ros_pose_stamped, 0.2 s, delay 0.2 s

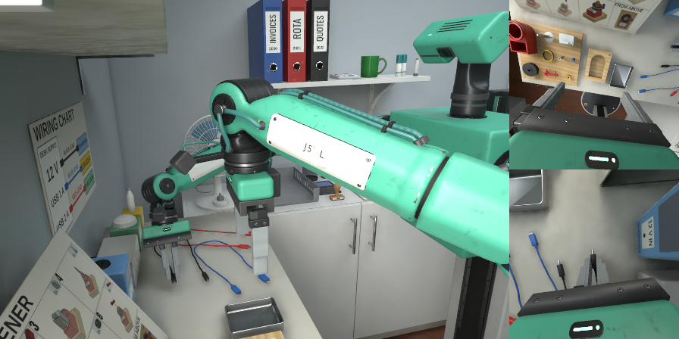R 754 -86 38, -5 42 -91, 99 13 0, 10. L 622 214 257, 0 0 -100, 0 -100 0, 110. Base. Camera 720 684 523, -21 -93 -29, -97 23 -3
right_pose: {position: {x: 0.7535, y: -0.0859, z: 0.0384}, orientation: {x: -0.644, y: -0.733, z: -0.143, w: 0.163}}
right_gripper: {position: 0.0099}
left_pose: {position: {x: 0.6223, y: 0.2135, z: 0.2566}, orientation: {x: 1.000, y: 0.001, z: -0.001, w: 0.000}}
left_gripper: {position: 0.1100}
base: {forward: 0.0000, left: 0.0000, turn_left: 0.000}

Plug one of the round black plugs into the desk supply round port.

right_pose: {position: {x: 0.7438, y: -0.0959, z: 0.0585}, orientation: {x: -0.799, y: -0.569, z: -0.157, w: 0.116}}
right_gripper: {position: 0.0001}
left_pose: {position: {x: 0.6219, y: 0.2133, z: 0.2569}, orientation: {x: 1.000, y: 0.001, z: -0.001, w: -0.001}}
